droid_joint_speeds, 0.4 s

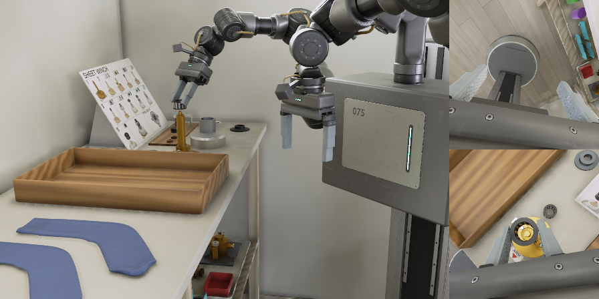R joints 50 137 -46 115 -47 35 -84, 276 -628 184, 59 8 -80, 14 -99 0, 40. L joints 144 -3 -95 113 -56 45 -143, 313 -43 169, 0 0 -100, 0 -100 0, 110. Torso joints 564. Base. Camera 1045 721 468, -55 -79 -27, -82 57 -2

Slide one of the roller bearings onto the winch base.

[0.09, -0.04, -0.16, 0.08, 0.03, -0.12, -0.04, 0.73, 0.00, 0.00, 0.00, 0.01, 0.00, 0.00, 0.00, 0.00, 0.000, 0.000, 0.000, 0.000]
